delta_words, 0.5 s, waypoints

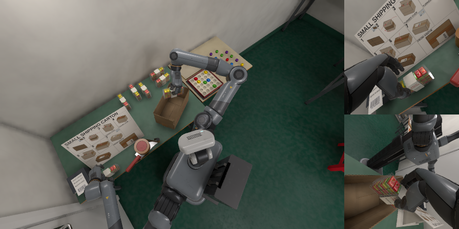R -12 898 567, -35 93 -10, 29 0 -96, 32, tips 16 22 123, 26 70 125, 6 70 124, -14 43 56. L -453 1052 58, 0 100 -1, 58 0 -82, 53, tips 17 -12 123, 27 -81 125, 6 -81 125, -13 -40 67. Base. Camera 1968, -2 92 40, 100 2 0

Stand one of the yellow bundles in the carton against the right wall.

R right 6 down 50 near 13 ccw 1 tipright 1 close 15t501518495i499491498m500492497r500500500 L right 3 down 32 away 7 open 1i500500500m500500500r500500500 B500500500
